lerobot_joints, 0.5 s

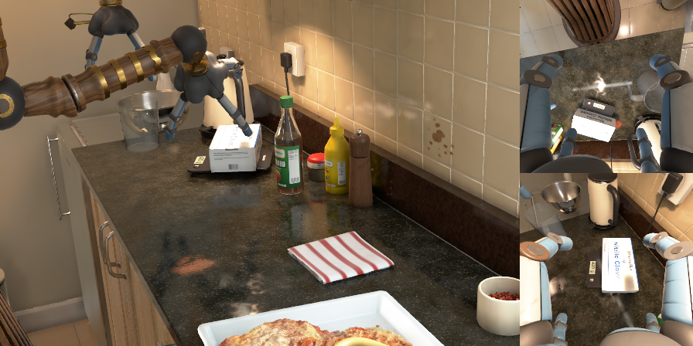R joints -40 -7 35 110 46 -75 77, 588 -31 211, 35 69 -64, 43 -72 -54, 195, tips 0 -91 178, 97 0 179, 0 137 163, -137 0 163. L joints 68 61 -118 135 53 -88 19, 409 173 263, -2 -9 -100, -58 81 -6, 195, tips 0 110 179, 110 0 179, 0 -110 179, -110 0 179. Torso joints 716. Camera 44 -1793 674, 33 88 -34, 93 -37 -6
{"right_j1.pos": -40.4, "right_j2.pos": -7.1, "right_j3.pos": 34.7, "right_j4.pos": 109.6, "right_j5.pos": 45.9, "right_j6.pos": -74.5, "right_j7.pos": 77.4, "right_grip.pos": 100, "right_thumb_x.pos": 0.0, "right_thumb_y.pos": -90.5, "right_thumb_z.pos": 177.5, "right_index_x.pos": 97.1, "right_index_y.pos": 0.0, "right_index_z.pos": 178.6, "right_middle_x.pos": 0.4, "right_middle_y.pos": 136.6, "right_middle_z.pos": 162.8, "right_ring_x.pos": -136.9, "right_ring_y.pos": -0.3, "right_ring_z.pos": 163.1, "left_j1.pos": 67.7, "left_j2.pos": 61.4, "left_j3.pos": -117.7, "left_j4.pos": 134.7, "left_j5.pos": 53.3, "left_j6.pos": -88.3, "left_j7.pos": 18.9, "left_grip.pos": 100, "left_thumb_x.pos": 0.0, "left_thumb_y.pos": 109.8, "left_thumb_z.pos": 178.8, "left_index_x.pos": 109.9, "left_index_y.pos": 0.0, "left_index_z.pos": 178.8, "left_middle_x.pos": 0.0, "left_middle_y.pos": -109.9, "left_middle_z.pos": 178.8, "left_ring_x.pos": -109.9, "left_ring_y.pos": 0.0, "left_ring_z.pos": 178.8, "t1.pos": 716.0}

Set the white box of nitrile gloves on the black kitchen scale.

{"right_j1.pos": -40.2, "right_j2.pos": -12.3, "right_j3.pos": 35.6, "right_j4.pos": 113.8, "right_j5.pos": 49.5, "right_j6.pos": -74.8, "right_j7.pos": 77.3, "right_grip.pos": 100, "right_thumb_x.pos": 0.0, "right_thumb_y.pos": -90.0, "right_thumb_z.pos": 177.8, "right_index_x.pos": 97.4, "right_index_y.pos": 0.0, "right_index_z.pos": 178.6, "right_middle_x.pos": 0.4, "right_middle_y.pos": 137.0, "right_middle_z.pos": 162.6, "right_ring_x.pos": -136.9, "right_ring_y.pos": -0.3, "right_ring_z.pos": 163.1, "left_j1.pos": 67.7, "left_j2.pos": 61.4, "left_j3.pos": -117.6, "left_j4.pos": 134.5, "left_j5.pos": 53.4, "left_j6.pos": -88.3, "left_j7.pos": 18.8, "left_grip.pos": 100, "left_thumb_x.pos": 0.0, "left_thumb_y.pos": 109.8, "left_thumb_z.pos": 178.8, "left_index_x.pos": 109.9, "left_index_y.pos": 0.0, "left_index_z.pos": 178.8, "left_middle_x.pos": 0.0, "left_middle_y.pos": -109.9, "left_middle_z.pos": 178.8, "left_ring_x.pos": -109.9, "left_ring_y.pos": 0.0, "left_ring_z.pos": 178.8, "t1.pos": 715.7}
